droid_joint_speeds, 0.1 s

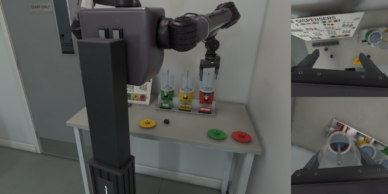R joints 104 25 -129 63 -65 26 -90, 617 -250 1092, 0 1 -100, -64 77 0, 91. L joints 129 32 -130 82 -78 34 132, 559 248 1260, 0 0 -100, 0 -100 0, 110. Torso joints 913. Base. Camera -650 -433 1491, 82 41 -39, 44 -90 -2

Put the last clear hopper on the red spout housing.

[-0.02, -0.02, 0.00, -0.04, 0.01, 0.01, 0.00, 0.22, 0.00, 0.00, 0.00, -0.01, 0.00, 0.00, 0.00, 0.00, 0.000, 0.000, 0.000, 0.00]
